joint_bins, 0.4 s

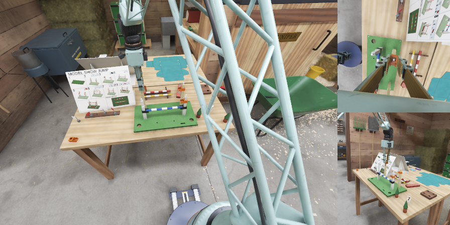R joints -30 37 92 0 51 110, 738 415 240, 0 0 -100, 99 17 0, 25. Torso joints 146. Base. Camera 58 213 754, 66 3 -75, 4 -100 0

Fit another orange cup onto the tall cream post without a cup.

128 133 132 128 119 128 24 128 128 128 128
